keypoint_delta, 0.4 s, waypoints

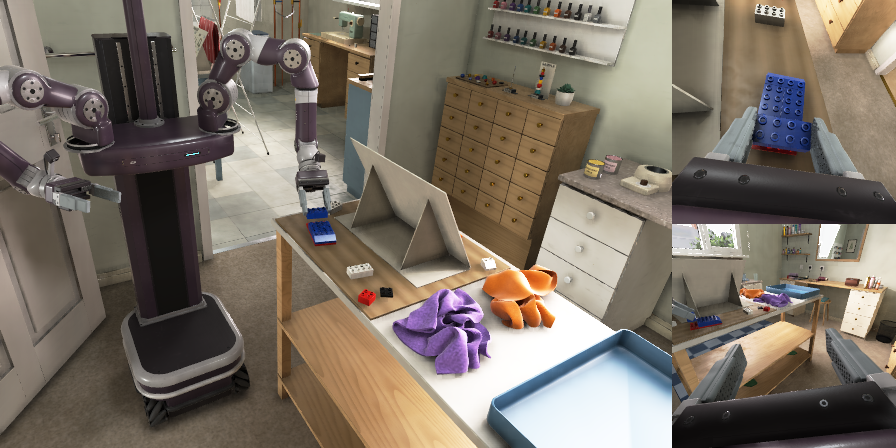R -549 558 1058, 95 7 -32, -30 -21 -93, 94. L -23 679 1299, 20 65 -73, -96 0 -27, 62. Base. Camera 1549, 3 49 87, 100 -5 0

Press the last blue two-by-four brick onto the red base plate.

R500500500500500500500500500 L502508502509499503490499497 B500500500
